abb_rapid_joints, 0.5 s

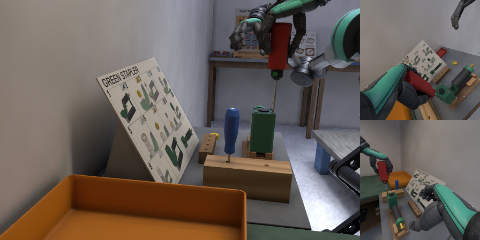R joints 19 56 23 126 -79 75 -161, 419 -221 1096, 1 63 -78, 89 36 30, 74, tips 15 2 125, 21 91 125, 4 91 125, -12 92 122, -28 93 108. L joints -10 136 44 123 110 -40 36, 456 77 1114, 11 -6 -99, -84 53 -13, 36, tips 14 -18 124, 21 -68 125, 5 -69 125, -13 -64 121, -28 -65 109. Torso joints 213. Base. Camera 805 917 1186, -13 -95 -27, -99 13 2
T_ROB_R: MoveAbsJ [18.6,56.0,23.1,126.1,-78.7,75.3,-161.2], vmax, fine, tool0;
T_ROB_R: g_MoveTo 73.8;
T_ROB_R: Set_thumb [15.0,2.3,124.6];
T_ROB_R: Set_index [21.0,91.4,125.2];
T_ROB_R: Set_middle [4.0,90.8,125.3];
T_ROB_R: Set_ring [-12.5,91.9,121.6];
T_ROB_R: Set_little [-27.9,93.5,107.6];
T_ROB_L: MoveAbsJ [-9.8,135.6,44.3,123.3,109.8,-40.3,35.7], vmax, fine, tool0;
T_ROB_L: g_MoveTo 35.7;
T_ROB_L: Set_thumb [14.4,-17.8,124.3];
T_ROB_L: Set_index [20.9,-68.4,124.8];
T_ROB_L: Set_middle [4.6,-68.6,125.4];
T_ROB_L: Set_ring [-12.7,-63.6,121.5];
T_ROB_L: Set_little [-27.7,-64.8,109.4];
Set_torso [213.4];
Set_base [0.0,0.0,0.0];

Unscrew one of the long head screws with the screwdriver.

T_ROB_R: MoveAbsJ [18.9,56.2,22.7,125.9,-78.7,75.2,-161.2], vmax, fine, tool0;
T_ROB_R: g_MoveTo 73.7;
T_ROB_R: Set_thumb [15.2,2.2,124.3];
T_ROB_R: Set_index [21.0,91.2,125.0];
T_ROB_R: Set_middle [4.0,90.4,125.3];
T_ROB_R: Set_ring [-12.5,91.8,121.7];
T_ROB_R: Set_little [-27.7,94.3,107.2];
T_ROB_L: MoveAbsJ [-10.1,135.8,43.6,123.8,109.0,-39.7,36.2], vmax, fine, tool0;
T_ROB_L: g_MoveTo 21.0;
T_ROB_L: Set_thumb [16.3,-61.8,107.4];
T_ROB_L: Set_index [20.1,-46.9,117.7];
T_ROB_L: Set_middle [4.9,-51.9,119.0];
T_ROB_L: Set_ring [-12.4,-59.0,119.8];
T_ROB_L: Set_little [-27.6,-64.7,109.4];
Set_base [0.1,0.0,0.0];
